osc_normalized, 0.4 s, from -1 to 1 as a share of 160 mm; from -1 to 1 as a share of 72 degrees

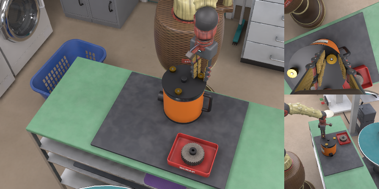R 525 53 1081, 0 0 -100, 59 81 0, 35. Base. Camera 1472 -16 2124, -62 -12 -78, -10 99 -7

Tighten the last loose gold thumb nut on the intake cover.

[-0.001, 0.000, 0.002, 0.000, -0.006, 0.338, 0.76, 0.000, 0.000, 0.000]
